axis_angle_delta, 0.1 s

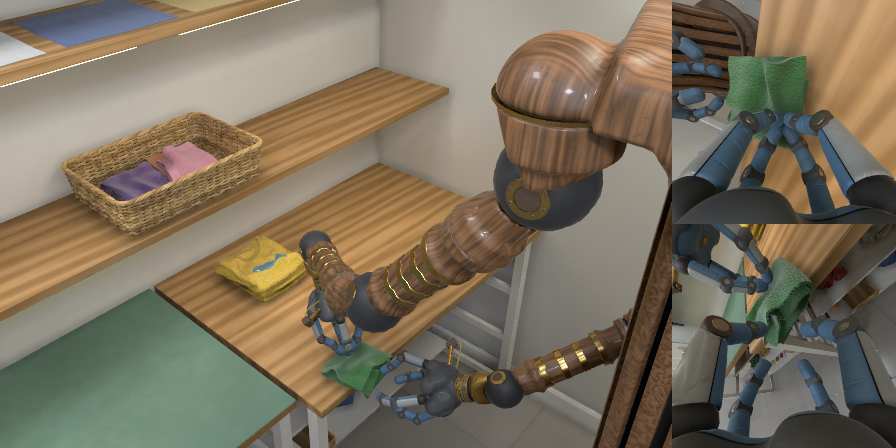R 454 70 14, 87 27 -42, -47 16 -87, 70, tips 0 -45 179, 44 0 179, 0 45 179, -45 0 179. L 618 59 33, -31 -1 -95, 47 87 -16, 7, tips 0 13 179, 13 0 179, 1 -14 179, -11 -1 178. Base. Camera -221 910 1196, 59 -59 -55, -72 -70 -3

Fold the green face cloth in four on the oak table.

right position: 0.1 -0.6 -0.5; rotation: 0.84 0.08 -0.53 7.5; gripper: 7.0; thumb: 0.0 0.0 0.0; index: 0.0 0.0 0.0; middle: 0.0 0.0 0.0; ring: 0.0 0.0 0.0
left position: 0.3 0.0 0.0; rotation: -0.20 -0.82 0.54 0.1; gripper: 0.5; thumb: 0.0 0.1 0.0; index: 0.0 0.0 0.0; middle: 0.0 0.1 -0.1; ring: 0.0 0.0 0.0
base: 0.0 0.0 0.0
